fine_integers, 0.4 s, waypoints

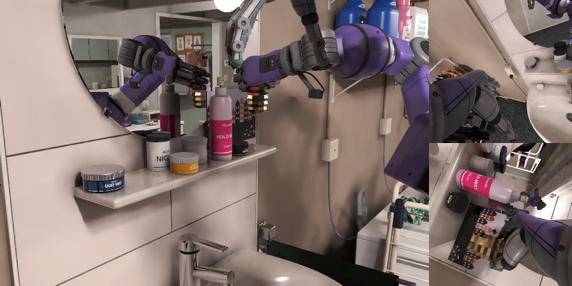R 348 -511 1368, -6 -94 -34, 100 -7 0, 39, tips 14 11 125, 22 65 126, 4 65 125, -12 63 122. L 419 -42 1436, 0 0 -100, -100 0 0, 96, tips 15 12 123, 21 -106 124, 4 -106 125, -13 -107 122. Camera 574 512 1436, -12 -97 -20, -99 13 -1
34789,-51057,136839,15200,14232,-10659,3940,1448,1077,12456,2157,6519,12561,446,6514,12542,-1220,6308,12160,41852,-4217,143593,22223,-22161,-14,9600,1503,1201,12308,2108,-10565,12424,398,-10619,12530,-1253,-10690,12154

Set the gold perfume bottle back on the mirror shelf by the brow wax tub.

36210,-52819,132160,12673,15913,-8803,2438,1337,3294,12157,2081,5312,12192,381,5938,12353,-1260,6054,12083,41796,-4128,143650,22226,-22166,6,9600,1503,1201,12308,2108,-10565,12424,398,-10619,12530,-1253,-10690,12154
